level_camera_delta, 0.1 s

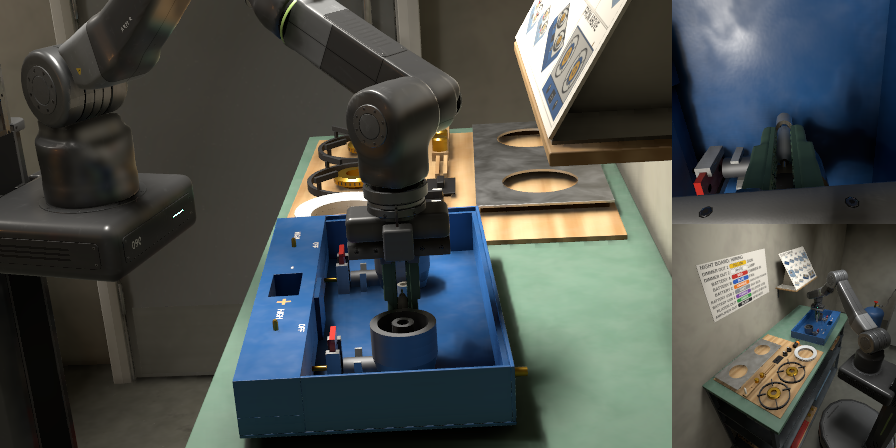R 32 526 1154, 0 100 0, 100 0 -4, 11. Base. Camera 1416, -3 34 94, 100 8 0

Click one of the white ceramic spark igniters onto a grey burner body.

R500505500500500500489 B500500500
